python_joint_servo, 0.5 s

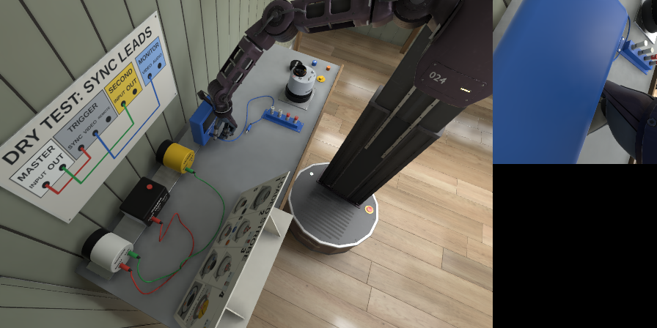R joints 37 67 -83 54 -68 46 -19, 360 -513 830, 62 3 -79, -77 20 -60, 23, tips 13 22 104, 21 58 105, 6 58 105, -8 34 54, -18 33 48. Torso joints 818. Base. Camera 784 -126 1644, -42 -26 -87, -59 81 5
arm.servo_j([0.649, 1.174, -1.455, 0.951, -1.182, 0.801, -0.324])
arm.gripper.move(0.023)
arm.move_thumb(0.013, 0.022, 0.104)
arm.move_index(0.021, 0.058, 0.105)
arm.move_middle(0.006, 0.058, 0.105)
arm.move_ring(-0.008, 0.034, 0.054)
arm.move_little(-0.018, 0.033, 0.048)
torso.move(0.818)
base.move(0.000, 0.000, 0.000)

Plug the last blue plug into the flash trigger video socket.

arm.servo_j([0.650, 1.219, -1.466, 1.031, -1.204, 0.783, -0.279])
arm.gripper.move(0.024)
arm.move_thumb(0.013, 0.021, 0.104)
arm.move_index(0.020, 0.058, 0.105)
arm.move_middle(0.005, 0.058, 0.105)
arm.move_ring(-0.008, 0.034, 0.056)
arm.move_little(-0.018, 0.033, 0.050)
